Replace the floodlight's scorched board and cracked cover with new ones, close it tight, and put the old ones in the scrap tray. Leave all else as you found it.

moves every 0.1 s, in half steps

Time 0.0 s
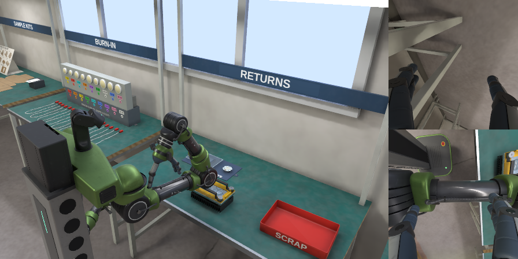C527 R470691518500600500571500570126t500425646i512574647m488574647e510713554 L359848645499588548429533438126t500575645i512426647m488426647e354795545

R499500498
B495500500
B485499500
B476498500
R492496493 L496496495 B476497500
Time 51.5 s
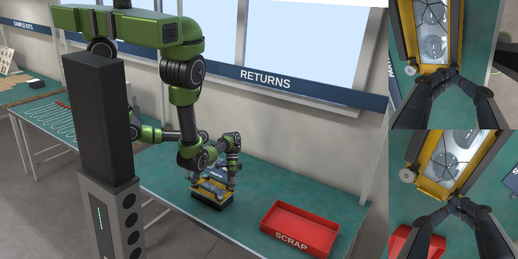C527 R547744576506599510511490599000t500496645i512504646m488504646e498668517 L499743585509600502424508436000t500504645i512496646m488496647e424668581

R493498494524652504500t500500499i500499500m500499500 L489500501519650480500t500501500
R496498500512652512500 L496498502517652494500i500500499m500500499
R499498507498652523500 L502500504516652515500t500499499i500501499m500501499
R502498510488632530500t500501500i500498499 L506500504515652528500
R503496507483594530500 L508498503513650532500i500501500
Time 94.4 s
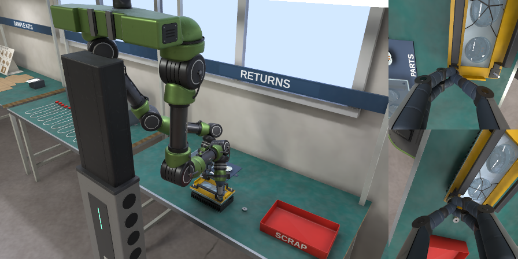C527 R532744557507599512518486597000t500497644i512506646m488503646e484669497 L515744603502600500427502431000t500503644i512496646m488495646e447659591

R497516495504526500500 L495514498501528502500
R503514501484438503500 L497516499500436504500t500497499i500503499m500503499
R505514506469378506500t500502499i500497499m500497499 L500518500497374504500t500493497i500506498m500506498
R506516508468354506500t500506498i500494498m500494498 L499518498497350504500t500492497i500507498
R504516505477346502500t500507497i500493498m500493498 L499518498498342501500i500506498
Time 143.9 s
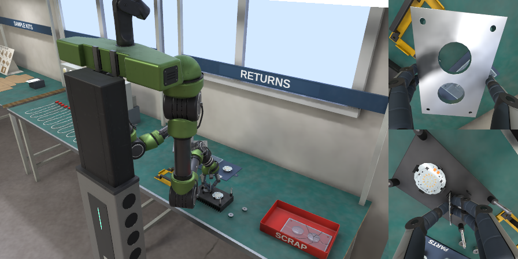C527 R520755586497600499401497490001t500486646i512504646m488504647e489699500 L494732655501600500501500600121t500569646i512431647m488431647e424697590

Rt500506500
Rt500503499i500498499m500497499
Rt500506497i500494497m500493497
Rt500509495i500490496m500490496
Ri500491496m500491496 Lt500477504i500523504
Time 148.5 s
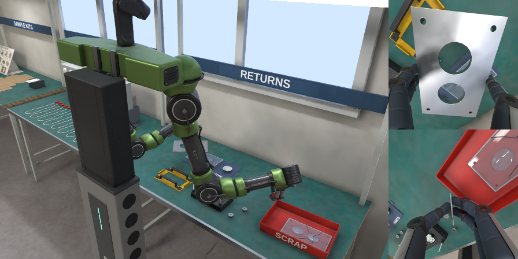C527 R594738545498597522509523403000t500489645i512503646m488503646e513697508 L495732655501600500501500600121t500569646i512431647m488431647e424697590

R541522470505616502500
R535558477504586498500
R531592481503548496500
R518610487
R510602493
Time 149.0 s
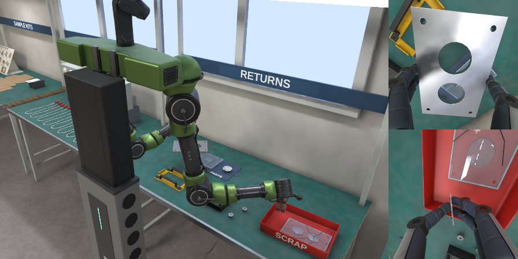C527 R602753540508597524465525410000t500489645i512503646m488503646e504698507 L495732655501600500501500600121t500569646i512431647m488431647e424697590

R503576496
R499550498
R497526499
hold
hold
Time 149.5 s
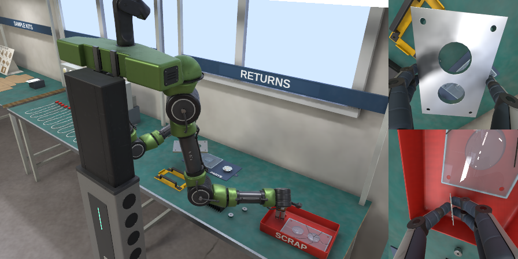C527 R602762540509597523465525410000t500489645i512503646m488503646e505698507 L495732655501600500501500600121t500569646i512431647m488431647e424697590

hold
hold
hold
R496498502
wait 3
R496500497496500502500t500507497i500493497m500493497
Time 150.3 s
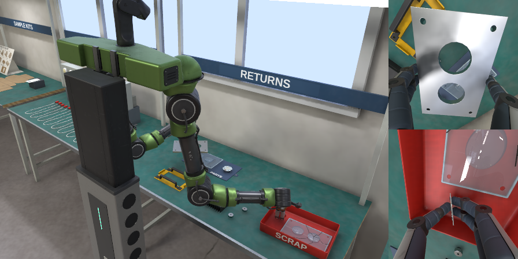C527 R602762540509597523465525410000t500489645i512503646m488503646e505698507 L495732655501600500501500600121t500569646i512431647m488431647e424697590

R495500494493500503500t500503499i500497499m500497499
R496502491491500504500t500499500i500501500m500501500
R495502489489500505500t500498500i500502500m500502500
R495502489489500505500t500497500i500503500m500503500
R493502490488500503500t500496500i500504500m500504500
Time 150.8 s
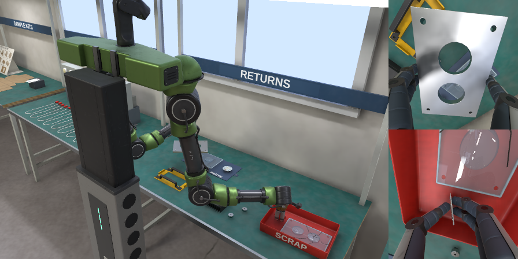C527 R601763538506598516464517408003t500485645i512506646m488505647e506698507 L495732655501600500501500600121t500569646i512431647m488431647e424697590

R494502492488500503500t500489500i500514500m500515500
R493502490488500503500t500484500i500520500m500521500
R496502491489500505500t500489500
R496500491491500504500t500495500i500511500
R496502491490500502500
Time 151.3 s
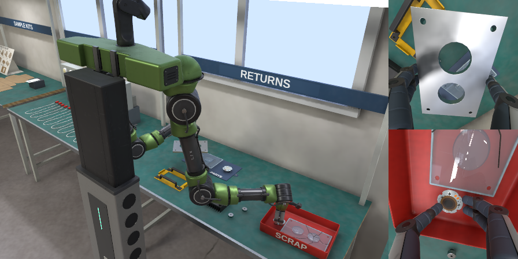C527 R600764536503600509464509407037t500471646i512525646m488526647e507698508 L495732655501600500501500600121t500569646i512431647m488431647e424697590

R494500492490500502500
R495490494492500502500
R496474495
R498450496
R497428499
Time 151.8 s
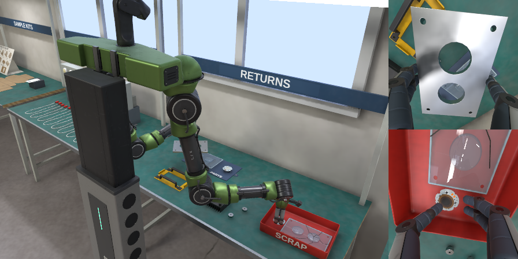C527 R600759535502600505464505407038t500472646i512527646m488527647e506698508 L495732655501600500501500600121t500569646i512431647m488431647e424697590

R497398499
R497378499
R497376499
R497392499
R498430501
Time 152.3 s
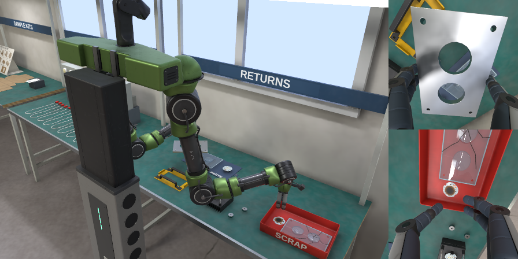C527 R600737535502600505464505407038t500472646i512527646m488527647e507698508 L495732655501600500501500600121t500569646i512431647m488431647e424697590

R498464501
R497488499
R497496499
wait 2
Rt500498501i500503501m500503501
Rt500487503i500514503m500514503
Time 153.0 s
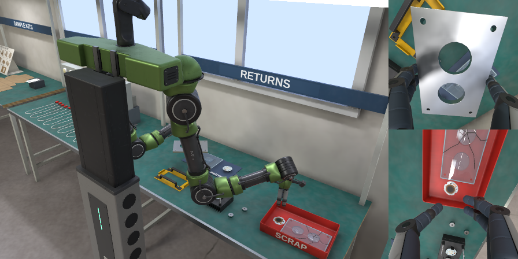C527 R600734535502600505464505407039t500471646i512527646m488527647e508698508 L495732655501600500501500600121t500569646i512431647m488431647e424697590

Rt500470504i500529504m500527503
Rt500461500i500540500m500539500
Rt500469498m500535497
Rt500480496i500521496
hold
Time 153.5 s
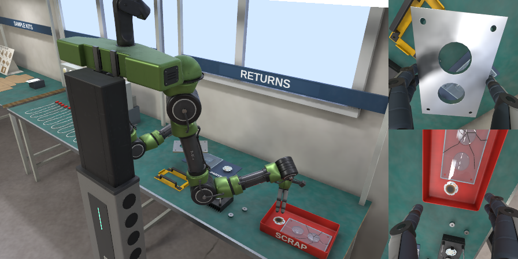C527 R600734535502600505464505407124t500429647i512569648m488571648e508698508 L495732655501600500501500600121t500569646i512431647m488431647e424697590

hold
Rt500498499
R491498513500480500500t500507500i500492500m500492500
R480500538500446500500t500511500i500488500m500488500
R469502565498412501500t500511500i500489500
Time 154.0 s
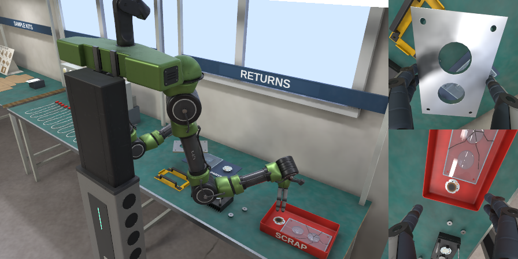C527 R598734538501600505479505402113t500434646i512564647m488564647e509698508 L495732655501600500501500600121t500569646i512431647m488431647e424697590

R461502582498390501500t500510499i500490499m500490499
R467502595500382496500t500510499i500490499m500490499
R481502610503382488500t500510500i500489500m500489500
R499504629507388477500t500511500i500488500m500488500
R514506646507394468500t500512498i500488496m500488497
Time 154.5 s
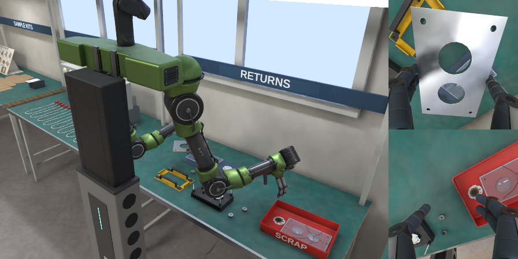C527 R595736561505600507557502418082t500449646i512548647m488549647e519695515 L495732655501600500501500600121t500569646i512431647m488431647e424697590

R520508656508396461500t500511495i500488492m500488493
R519508659505394454500t500512489i500487485m500487487
R512510653501392451500t500510491i500495496m500494495
R503510642496390449500t500505499i500499501m500498500
R494508629490388451500t500504493i500498495m500497494
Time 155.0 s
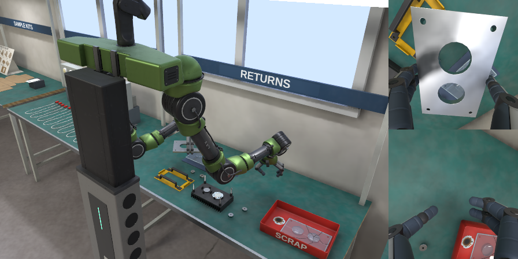C527 R599738592527594520595476480055t500464637i512536638m488536639e527689529 L495733655501600500501500600121t500569646i512431647m488431647e424697590

R487508614487388453500t500500499i500498498m500499499
R479506601482386458500t500504499i500497498m500497499
R470506587478386462500t500500499i500501500m500502500
R461504578473386466500t500503498i500498499m500498498
R453502569468386471500t500499496i500499496m500500496
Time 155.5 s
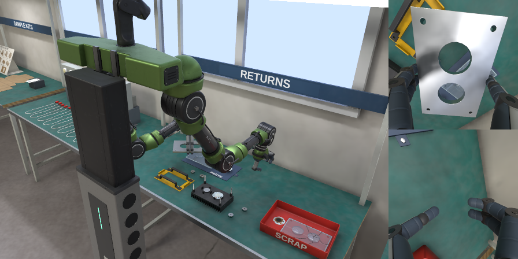C527 R594740612532589532568455557048t500467633i512532634m488533634e527684542 L495732655501600500501500600121t500569646i512431647m488431647e424697590

R442502560465386477500t500500499i500500499m500500499
R434500553460386481500t500503499i500498499m500498500
R424500545456386487500t500500499i500501500m500500499
R416498537455388493500t500503499i500498499m500498499
R407494528453388498500t500505497i500496498m500496498
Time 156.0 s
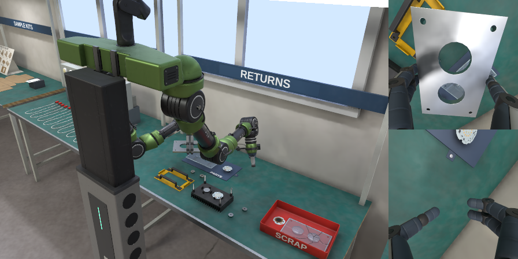C527 R579740623517595526497474597046t500469631i512531632m488531633e522681552 L495733655501600500501500600121t500569646i512431647m488431647e424697590

R397492520448390502500t500498500i500502500m500502500
R393492517450390506500t500500498i500499498m500499498
R392492520453390509500t500496499i500502499m500502498
R407496533464386508500t500498499i500501499
R427500552478384506500t500498500m500501500
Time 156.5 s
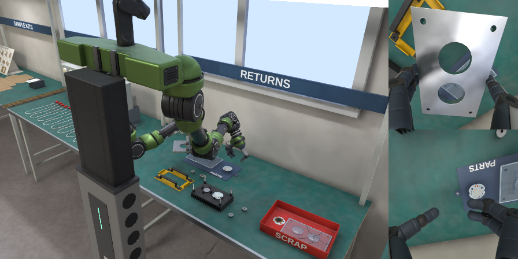C527 R558739628502600501427501568047t500467629i512531630m488532630e512680559 L494733655501600500501500600121t500569646i512431647m488431647e424697590

R448508564492380502500
R461516567498378501500
R467538562502392499500
R470568558502416499500
R477590546503448501500
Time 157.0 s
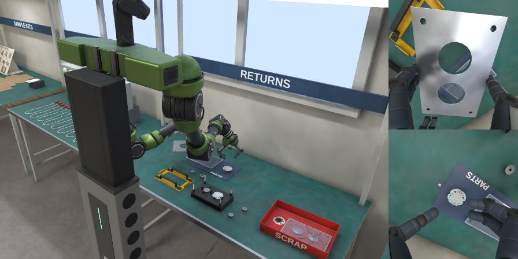C527 R551747641502600499400502499048t500467629i512532630m488532631e507682559 L494732655501600500501500600121t500569646i512431647m488431647e424697590

R485592529503474501500
R492578511
R496552502
R498530496
hold
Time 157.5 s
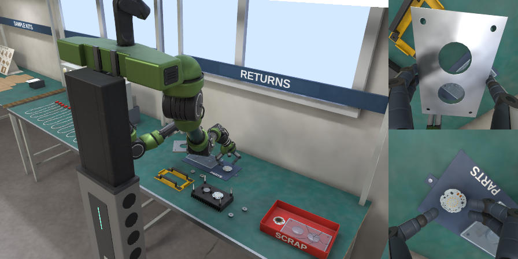C527 R549760644501600500400501492048t500467629i512532630m488532631e507679563 L494733655501600500501500600121t500569646i512431647m488431647e424697590

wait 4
R501498497
hold
hold
R500512496500498500500
R501524493
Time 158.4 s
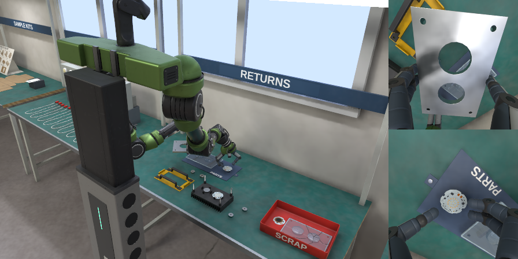C527 R549761644501600500400501492048t500467629i512532630m488532631e507678563 L494732655501600500501500600121t500569646i512431647m488431647e424697590

R501528493
R500520496500498500500
R499514498
R499508498
R498506496
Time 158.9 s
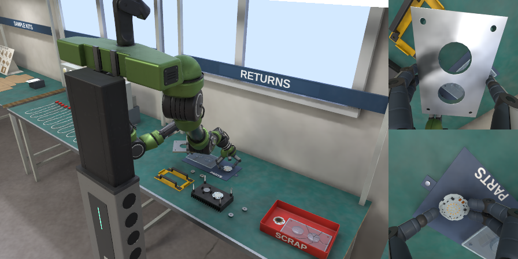C527 R550765643501600500400501491048t500467629i512532630m488532631e508677565 L494733655501600500501500600121t500569646i512431647m488431647e424697590

hold
hold
hold
R499498498t500504500i500496500m500496500
Rt500505500i500495500
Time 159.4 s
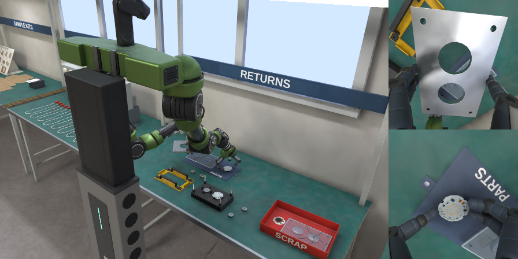C527 R550766643501600500400501490047t500468629i512531630m488531631e508677565 L494733655501600500501500600121t500569646i512431647m488431647e424697590

Rt500500501m500495500
Rt500501500i500499500m500498500
Rt500503499i500498499
Rt500506497i500497498m500499499
hold
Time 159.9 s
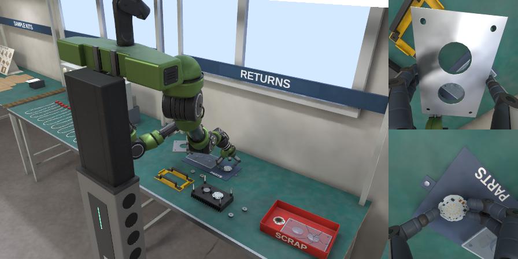C527 R550766643501600500400501490041t500471629i512530631m488527630e508677565 L494733655501600500501500600121t500569646i512431647m488431647e424697590

R498496496t500504499i500496499m500497499
R498490496t500503500i500496500
R498484496
R499476498i500496499
R499472498t500503499i500495498m500498500
